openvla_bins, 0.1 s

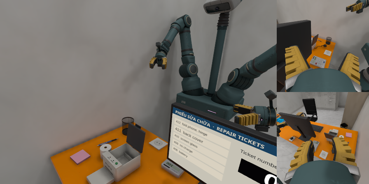R 114 -154 910, -27 68 -68, -96 -11 27, 48. L 374 85 606, -87 -2 49, 48 -25 84, 87. Camera 1356, 1 -95 -32

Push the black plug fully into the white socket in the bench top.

126 145 121 137 128 127 135 128 128 128 128 128 128 254
